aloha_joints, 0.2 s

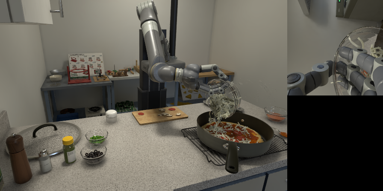R joints 38 51 22 93 57 83 12, 741 18 1196, 48 87 -8, 0 -9 -100, 0, tips 0 -10 174, 30 15 176, 0 11 179, -30 16 180. Torso joints 889. Base. Camera 1430 -557 1415, -90 28 -33, 30 95 0
[0.659, 0.884, 0.381, 1.631, 0.994, 1.449, 0.217, 0.00, 0.000, -0.010, 0.174, 0.030, 0.015, 0.176, 0.000, 0.011, 0.179, -0.030, 0.016, 0.180, 0.889, 0.000, 0.000, 0.000]

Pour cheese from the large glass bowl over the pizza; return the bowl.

[0.664, 0.879, 0.394, 1.670, 1.022, 1.450, 0.197, 0.00, 0.000, 0.016, 0.159, 0.030, 0.003, 0.172, 0.000, -0.009, 0.170, -0.030, -0.005, 0.171, 0.889, 0.000, 0.000, 0.000]
